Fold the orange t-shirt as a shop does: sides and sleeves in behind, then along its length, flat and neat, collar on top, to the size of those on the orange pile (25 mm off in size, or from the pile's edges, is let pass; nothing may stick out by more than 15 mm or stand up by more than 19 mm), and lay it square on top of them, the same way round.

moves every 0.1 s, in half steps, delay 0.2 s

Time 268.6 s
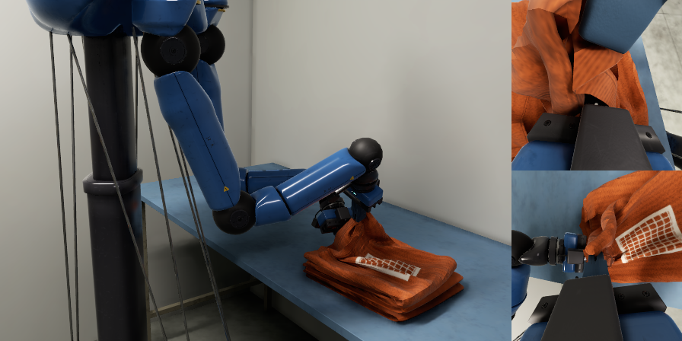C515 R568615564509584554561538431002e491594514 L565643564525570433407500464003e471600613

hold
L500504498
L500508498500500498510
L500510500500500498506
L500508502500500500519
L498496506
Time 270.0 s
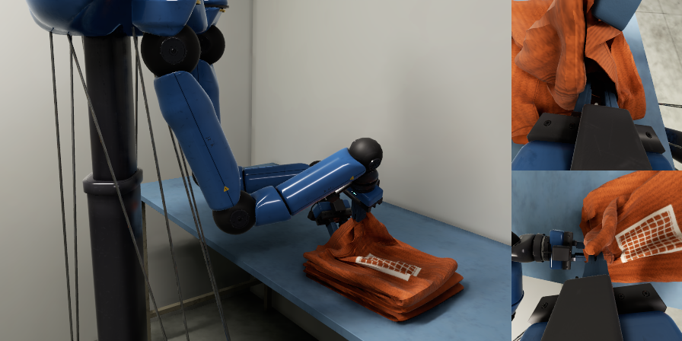C515 R568615564509584554561538431002e491594514 L562639573526570433407500464022e467600614

L488496531502498502500
L490498531
L490498531502498500500
L490498531502498500500
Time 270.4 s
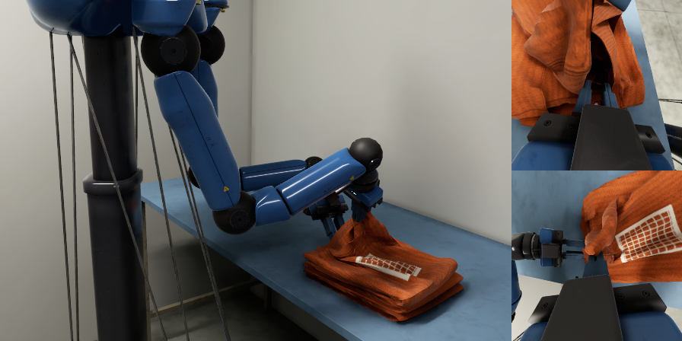C515 R568615564509584554561538431002e491594514 L560638580527571434407500462022e465600614

L492498532502498502500
L494498532502498502500
L494498532504498502500
L496498532504496502500
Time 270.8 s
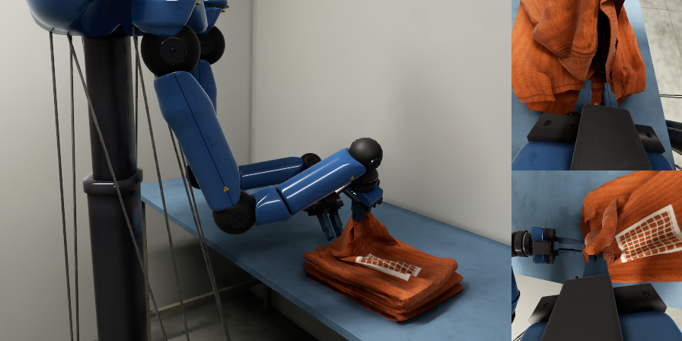C515 R568615564509584554561538431002e491594514 L558638587527572436408500461022e463600614

L498498534504496502500
L500498534506496502500
L502498534506496502500
L504498534504498502500
